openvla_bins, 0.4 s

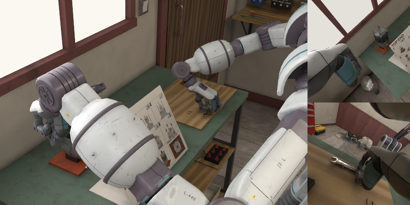R 269 44 1936, 16 84 52, 84 15 -51, 0, tips 25 44 133, 29 70 137, 9 56 78. L -265 103 1054, -3 86 51, 67 40 -63, 0, tips 29 -55 100, 26 -61 154, 8 -55 93. Base. Camera 1038, 3 -86 -51

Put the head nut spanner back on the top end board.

128 128 128 128 128 128 13 128 123 128 128 133 128 128 128 130 128 128 128 128 128 128 0 128 128 128 128 128 128 128 128 128 128 128 128
